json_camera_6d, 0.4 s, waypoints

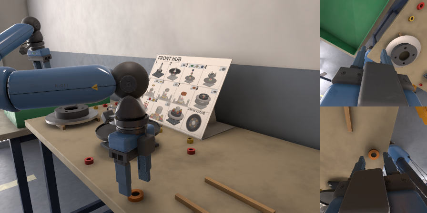R -55 165 547, 2 96 27, -56 23 -79, 55. L -541 -148 1174, 8 92 39, 91 9 -41, 46. Base. Camera 341, -2 -96 -26
{"right": {"position": [-0.055, 0.165, 0.547], "rotation": [0.825, 0.134, -0.549, -0.564, 0.233, -0.792], "gripper": 0.055}, "left": {"position": [-0.541, -0.148, 1.174], "rotation": [0.407, -0.392, 0.825, 0.909, 0.092, -0.405], "gripper": 0.046}, "base": [0.000, 0.000, 0.000]}

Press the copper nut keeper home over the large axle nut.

{"right": {"position": [-0.055, 0.189, 0.552], "rotation": [0.825, 0.134, -0.549, -0.565, 0.232, -0.792], "gripper": 0.055}, "left": {"position": [-0.541, -0.148, 1.174], "rotation": [0.407, -0.392, 0.825, 0.909, 0.092, -0.405], "gripper": 0.046}, "base": [0.000, 0.000, 0.000]}
